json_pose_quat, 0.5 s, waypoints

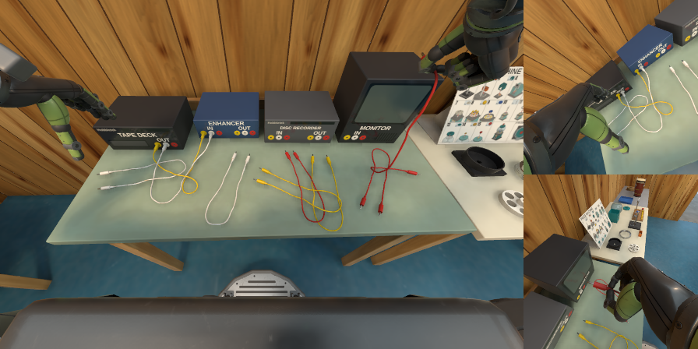R 448 -315 1161, 52 9 -85, 1 -99 -11, 0, tips 17 37 107, 19 52 108, 6 45 64, -10 42 57, -22 42 52. L 380 341 1078, 0 0 -100, -100 0 0, 96, tips 15 12 123, 21 -106 124, 4 -106 125, -13 -107 122, -28 -104 102. Base. Head 0 54. Camera 94 1 1327, 59 0 -81, 0 -100 0
{"right": {"position": [0.448, -0.315, 1.161], "rotation": [0.052, -0.962, 0.010, -0.269], "gripper": 0.000, "thumb": [0.017, 0.037, 0.107], "index": [0.019, 0.052, 0.108], "middle": [0.006, 0.045, 0.064], "ring": [-0.010, 0.042, 0.057], "little": [-0.022, 0.042, 0.052]}, "left": {"position": [0.380, 0.341, 1.078], "rotation": [0.003, -0.707, 0.707, 0.000], "gripper": 0.096, "thumb": [0.015, 0.012, 0.123], "index": [0.021, -0.106, 0.124], "middle": [0.004, -0.106, 0.125], "ring": [-0.013, -0.107, 0.122], "little": [-0.028, -0.104, 0.102]}, "base": [0.000, 0.000, 0.000], "head": [0.001, 0.941]}

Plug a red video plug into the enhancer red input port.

{"right": {"position": [0.454, -0.300, 1.262], "rotation": [0.083, -0.934, -0.168, -0.304], "thumb": [0.018, 0.042, 0.104], "index": [0.020, 0.047, 0.105], "ring": [-0.010, 0.043, 0.058], "little": [-0.021, 0.042, 0.052]}, "head": [-0.001, 0.941]}
